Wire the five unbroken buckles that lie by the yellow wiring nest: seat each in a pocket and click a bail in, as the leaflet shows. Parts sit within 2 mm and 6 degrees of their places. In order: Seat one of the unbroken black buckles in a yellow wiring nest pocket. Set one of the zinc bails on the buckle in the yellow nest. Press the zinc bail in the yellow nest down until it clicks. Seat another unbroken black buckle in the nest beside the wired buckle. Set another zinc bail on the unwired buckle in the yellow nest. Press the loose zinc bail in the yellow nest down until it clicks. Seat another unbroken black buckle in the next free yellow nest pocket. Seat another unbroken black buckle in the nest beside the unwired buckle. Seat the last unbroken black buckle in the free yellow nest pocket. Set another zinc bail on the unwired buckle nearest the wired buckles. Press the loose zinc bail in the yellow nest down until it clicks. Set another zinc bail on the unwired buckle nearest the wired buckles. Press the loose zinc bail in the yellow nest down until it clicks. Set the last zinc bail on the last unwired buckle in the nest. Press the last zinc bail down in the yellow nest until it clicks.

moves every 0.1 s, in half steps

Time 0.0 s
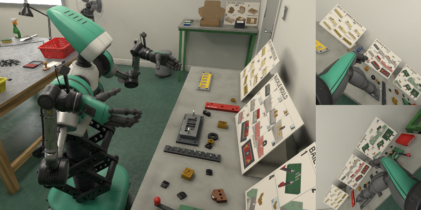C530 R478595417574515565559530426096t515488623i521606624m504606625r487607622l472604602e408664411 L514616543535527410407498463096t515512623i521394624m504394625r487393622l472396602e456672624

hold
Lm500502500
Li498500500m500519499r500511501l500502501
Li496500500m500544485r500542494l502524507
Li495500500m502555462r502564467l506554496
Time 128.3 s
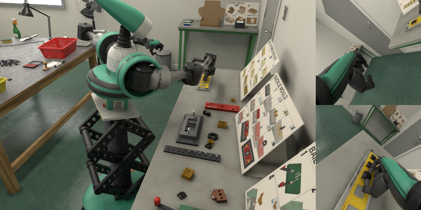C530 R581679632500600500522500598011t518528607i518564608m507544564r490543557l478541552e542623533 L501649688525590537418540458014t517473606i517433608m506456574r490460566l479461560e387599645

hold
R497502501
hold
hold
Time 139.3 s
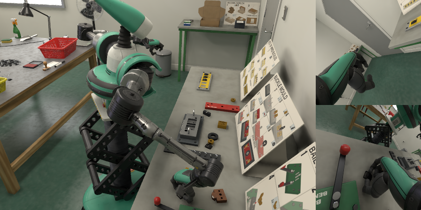C530 R521683400500600500442500581011t517528606i518564607m507544570r490540561l479539556e475601419 L501649688525590537418540458014t517473606i517433608m506456574r490460566l479461560e387600645

R505466508498500499500t501503499i501495499m500500497r500500497l500501498
R511446516495502497500i501494498m500500497l500501498
R521424530492504495500m500500497r500501498l500501498
R528410542490506494500t500503498i501495498
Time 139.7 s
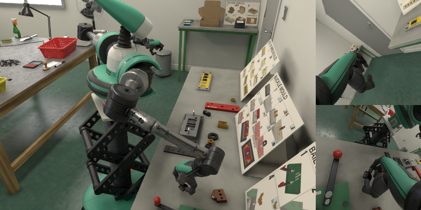C530 R524672403502600497443504582011t518528607i518564608m507544566r491540559l479540553e471597421 L501649688525590537418540458014t517473606i517433608m506456574r490460566l479461560e387600645

R537410553490508494500
R546418561493508493500r499501499l500501499
R558440573495510492500
R566462583500510493500
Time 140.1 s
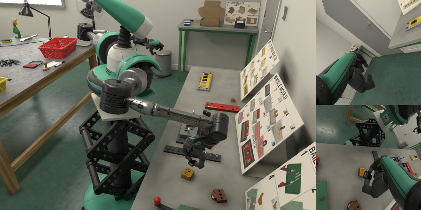C530 R533656415507599490448512585011t518528607i518564608m507544565r490542557l478541552e469593422 L501649688525590537418540458014t517473606i517433608m506456574r490460566l479461560e387600645

R572482591504512493500
R576494596507512493500
R578500600507512493500
R578500600505512492500
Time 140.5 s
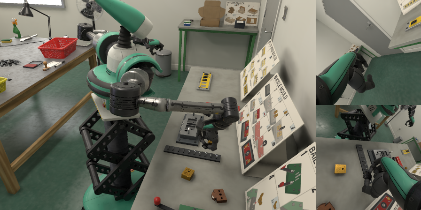C530 R549654434511599492456512589011t518528607i518564608m507544565r490542557l478542552e477595420 L501649688525590537418540458014t517473606i517433608m506456574r490460566l479461560e387600645

R580500601505514492500
R579500599507514493500
R579500599507512493500
R578500600507512493500
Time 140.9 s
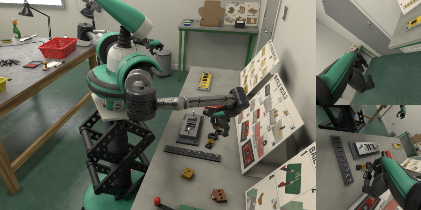C530 R565654455514599494465511593011t518528607i518564608m507544565r490542557l478542552e490598420 L501649688525590537418540458014t517473606i517433608m506456574r490460566l479461560e387600645

R572502603507512493500
R564500608509514494500
R553500613509514494500
R543500618509512497500
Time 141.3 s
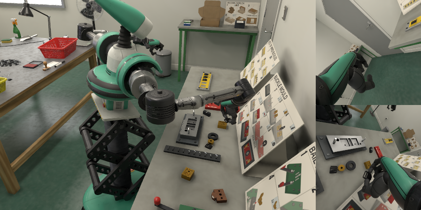C530 R578654477517598497474507596011t518528607i518564608m507544565r490542557l478542552e505603422 L501649688525590537418540458014t517473606i517433608m506456574r490460566l479461560e387600645

R536500621508512498500
R534500622508512498500
R531500622511512498500
R531500622511512498500
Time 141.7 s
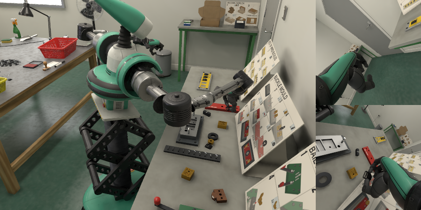C530 R585654502518598501482502598011t518528607i518564608m507544565r490542557l478542552e519609428 L501649688525590537418540458014t517473606i517433608m506456574r490460566l479461560e387600645

R530500624510514499500t499503499r500501500
R530500624510514499500e571526555
R523500624509512501500
R513500625507512500500
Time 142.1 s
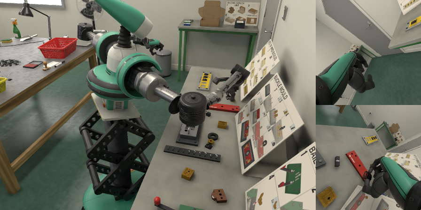C530 R591653527517598506491496600011t517528607i518564608m507544565r490542557l478542552e533615439 L501649688525590537418540458014t517473606i517433608m506456574r490460566l479461560e387599645

R498502625506514502500
R488500626506514502500
R483500627505512503500e549510572
R478500626505512503500
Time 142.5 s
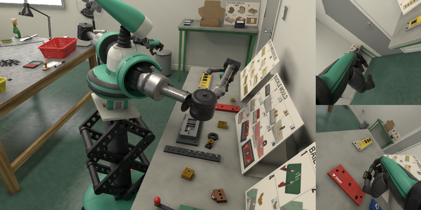C530 R589654553515599508501492600011t517528607i518564608m507544565r490542557l478542552e544619453 L501649688525590537418540458014t517473606i517433608m506456574r490460566l479461560e387599645

R478500626505514503500
R477502625505514503500
R478502626505512503500
R478502626504512505500e529500599
